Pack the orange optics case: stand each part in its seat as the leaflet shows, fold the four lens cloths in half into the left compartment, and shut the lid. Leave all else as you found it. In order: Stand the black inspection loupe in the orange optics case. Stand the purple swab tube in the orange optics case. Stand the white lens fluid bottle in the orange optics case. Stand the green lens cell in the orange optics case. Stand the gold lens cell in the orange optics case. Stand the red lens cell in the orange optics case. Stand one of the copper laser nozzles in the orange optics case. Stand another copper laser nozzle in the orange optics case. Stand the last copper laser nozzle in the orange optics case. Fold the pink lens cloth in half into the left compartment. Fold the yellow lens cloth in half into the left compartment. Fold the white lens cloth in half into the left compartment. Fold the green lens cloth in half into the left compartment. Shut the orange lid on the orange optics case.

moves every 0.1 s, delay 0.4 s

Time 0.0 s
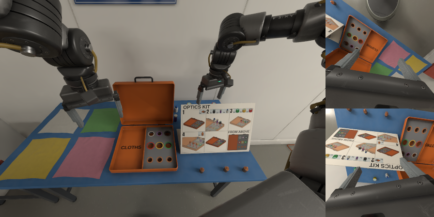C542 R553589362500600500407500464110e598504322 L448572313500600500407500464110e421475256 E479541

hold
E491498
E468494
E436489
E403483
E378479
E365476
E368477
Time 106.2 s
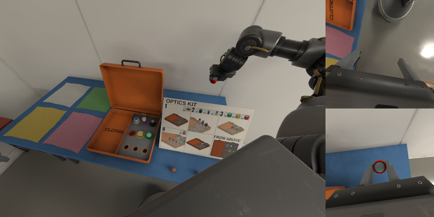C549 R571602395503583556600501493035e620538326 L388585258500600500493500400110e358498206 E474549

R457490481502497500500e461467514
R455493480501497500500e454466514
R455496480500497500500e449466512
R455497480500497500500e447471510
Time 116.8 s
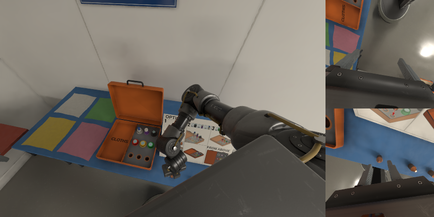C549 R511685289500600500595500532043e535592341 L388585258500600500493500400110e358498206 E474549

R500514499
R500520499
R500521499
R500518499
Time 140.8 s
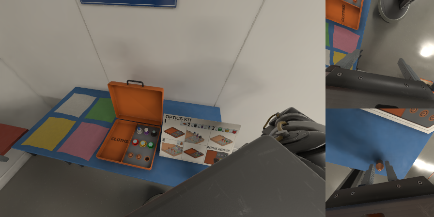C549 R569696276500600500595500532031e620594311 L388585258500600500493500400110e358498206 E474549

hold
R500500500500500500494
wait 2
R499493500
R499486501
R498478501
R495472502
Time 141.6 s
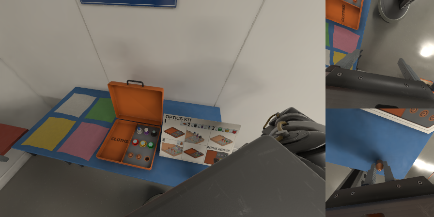C549 R569697276500600500595500532021e620594311 L388585258500600500493500400110e358498206 E474549

R488468504
R480469506
R470479511
R464491517
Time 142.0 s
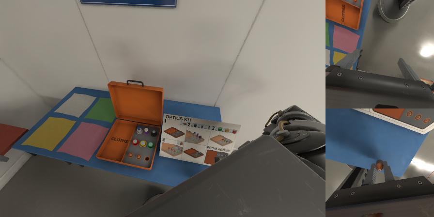C549 R568691277500600500595500532021e621592312 L388585258500600500493500400110e358498206 E474549

R460498520
R458500519
R457500517e423493525
R457500516
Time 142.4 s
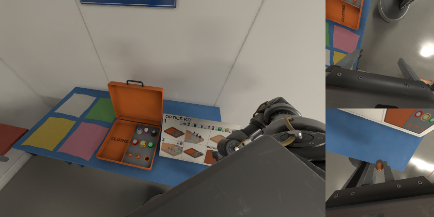C549 R559679279498600500595502531021e606593326 L387584258500600500493500400110e357498206 E474549

R457500516
R457500516
R456500516
R456499516
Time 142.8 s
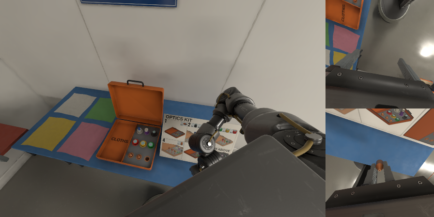C549 R542678286500600500595500532021e571594341 L388585258500600500493500400110e358498206 E474549

R456499515
R457499515
R457499516
R456499517e471490499
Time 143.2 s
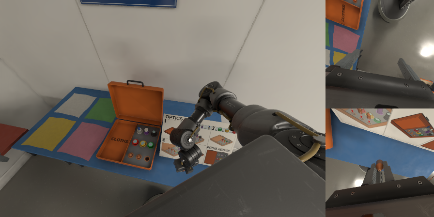C549 R523678293500600500595500532021e552590345 L388585258500600500493500400110e358498206 E474549

R457500516
R457499516
R457499515
R458500515
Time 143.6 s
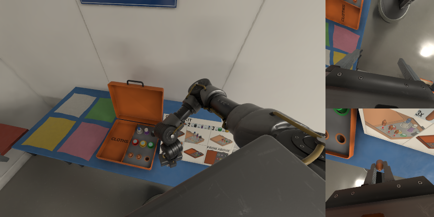C549 R505678300500600500595500532021e540586345 L388585258500600500493500400110e358498206 E474549

R464507514
R472514511
R484520507
R493521504
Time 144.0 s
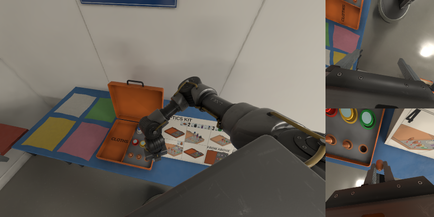C549 R486678307500600499595500532021e528583343 L388585258500600500493500400110e358498206 E474549

R497518502
R499512501
R500507500
hold
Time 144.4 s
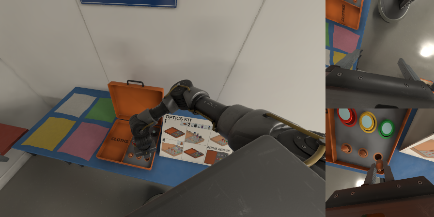C549 R474683312500600499595500532021e520585340 L388585258500600500493500400110e358498206 E474549

hold
hold
hold
R500501500
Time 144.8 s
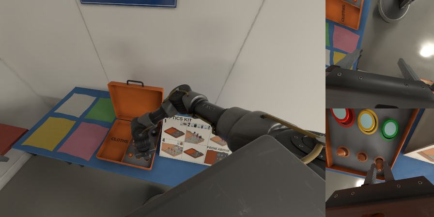C549 R473689312500600500595500532021e519589338 L388585258500600500493500400110e358498206 E474549

R499504500
R499505499
R500505499
R501505500
R501505500
R500505500
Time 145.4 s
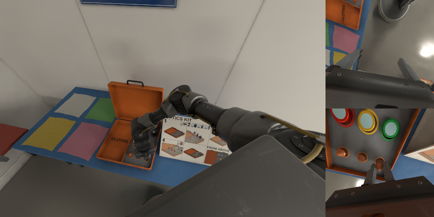C549 R473690312500600500595500532021e519590337 L388585258500600500493500400110e358498206 E474549

R500505500
R500505500
R500505500
hold
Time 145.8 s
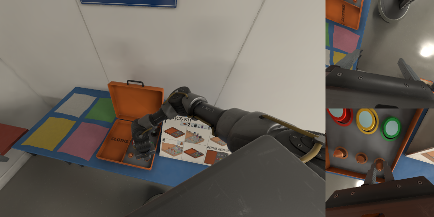C549 R473692312500600500595500532021e519591337 L388585258500600500493500400110e358498206 E474549

R500501500
hold
hold
R500500499500500500513
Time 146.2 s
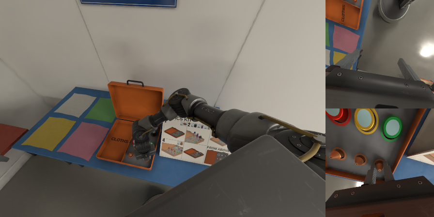C549 R473695312500600500595500532021e519592336 L388585258500600500493500400110e358498206 E474549

hold
hold
hold
hold
hold
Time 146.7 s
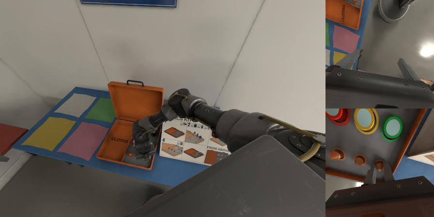C549 R473695312500600500595500532025e519593336 L388585258500600500493500400110e358498206 E474549

R500494500 L503506503500498500495
R500488500 L505512507500496500490
R500482501e499486507 L507519511500495500500
R501477501500501500500 L510526516500493500496e495515532
R504477500500505500500 L512533519500490500500e496520541
R505480498500508500500 L514537521500489500496
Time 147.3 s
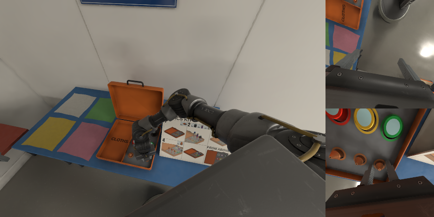C549 R473694312500600500595500532034e519592336 L388586259500600500494500400105e358499207 E474549

R507485497500511499500 L516539522500488500500e501525546
R508488497500513500503 L517539522500488500496e501531545
R509491496499514500500 L519540520501488500500
R508493496499514500506 L520539517501488500495
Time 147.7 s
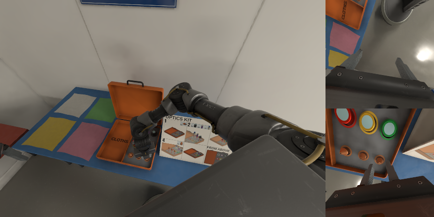C549 R473685312499600500596501529034e520587339 L392597265500600500505500400096e356504220 E474549

R508494496500514500500 L524539514501488500500
R509494496500514499503 L527538511500489500496
R509494496500515499500e501494503 L530537507500489500500
R509494496500515500503e499489504 L532535503501489500496
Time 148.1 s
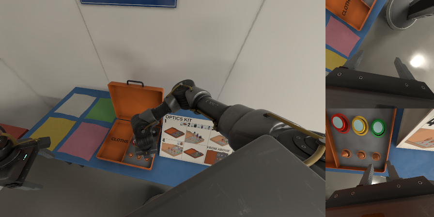C549 R477680310499600500599501511037e523585341 L399614274500600499522499403088e358516239 E474549

R509493496500514500500e501491504 L534532499501490500500
R508493495500514500504e503496503 L537531495500490500496
R509494495500514500500e502494503 L538530493500490500500
R509494496500514500500e499489503 L539529492500491500496
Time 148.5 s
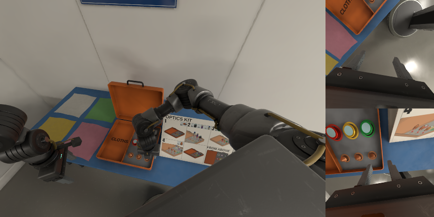C549 R480677309500600500599500489044e525584342 L410630279500600499539499408079e364528257 E474549

R509494497500514499500e500491503 L538528491500491500500
R508494496500514499500e503496503 L538528491500491500496
R508494496500513500500e505499502 L538528491501491500500
R508494496500512500500e504498502 L538527491501491500495
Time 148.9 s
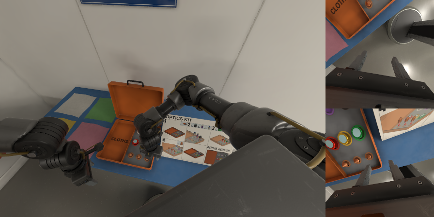C549 R484674307500600500595500469051e526581344 L425644277500600499552500415071e375540273 E474549

R507495497500511500500e503498502 L535525492500491500500
R506496497500510500500e500494502 L532523492500492500496
R505496498500509500500e500493502 L526520493500494500500
R504496498500507500500 L521516495500495500496
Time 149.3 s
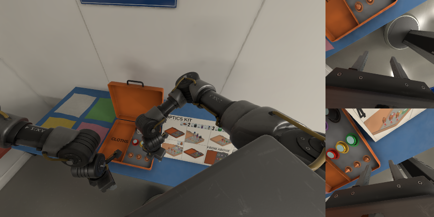C549 R487672305500600500587500450051e527578345 L442656274500600500563500423063e391554284 E474549

R503498498499505500500 L515511496500496499500
R502499498499503500500 L510507497
R501499499500502499500 L505503499500499500500
hold
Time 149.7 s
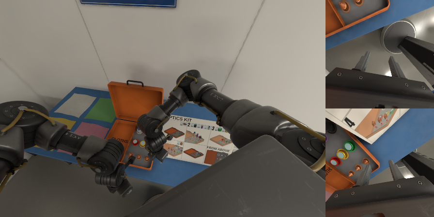C549 R490670304500600500578500438051e527576346 L455666271499600500572500430054e406566289 E474549

R499500500500500500500 L500500500
hold
hold
hold
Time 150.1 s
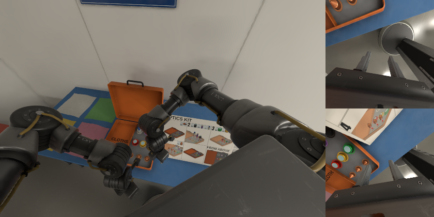C549 R491669304500600500574500433051e527576346 L460670269500600499575500433050e410571290 E474549

B500500505
B500500514
B500500525
B500500535
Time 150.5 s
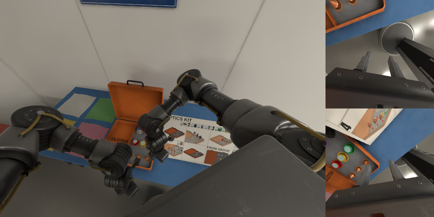C549 R491669304500600500574500433051e527576346 L460670270500600499575500433050e411571290 E474549

B500500544
L499500499 B500500552
B500500559
B500500565
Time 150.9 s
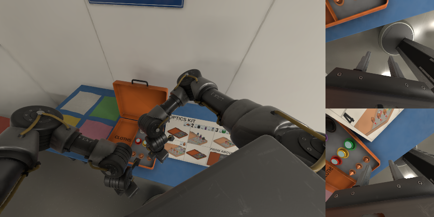C549 R491669304500600500574500433051e529576345 L460670269500600499575500433050e411571291 E474549

R499499499 B500500570
B500500574
B500500577
B500500580
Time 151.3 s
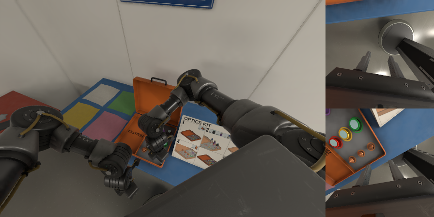C549 R491669304500600500574500433051e531576345 L460670269500600499575500433050e412571292 E474549

B500500579
B500500578
B500500574
B500500571
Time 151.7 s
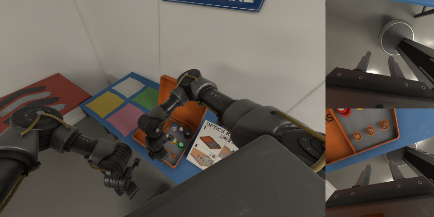C549 R491669304500600500574500433051e531576345 L460670269500600499575500433050e413571293 E474549

B500500567
B500500560
B500500551
B500500544
